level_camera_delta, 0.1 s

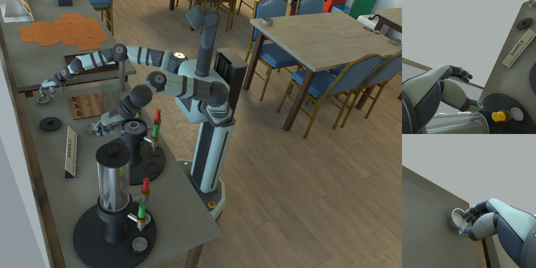R -659 1149 1447, -16 99 -1, -99 -15 3, 19, tips 13 23 104, 20 55 105, 5 55 105, -8 34 56. L -190 801 846, 1 100 1, 99 -1 12, 55, tips 13 -5 104, 20 -73 105, 6 -73 106, -8 -34 55. Base. Camera 1939, 10 66 74, 99 -16 0

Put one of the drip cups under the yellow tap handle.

R501499501500500500501t500500501i500500500m500500500r500500500 L500500500500500500501t500500500i500500500m500500500r500500500 B500500500
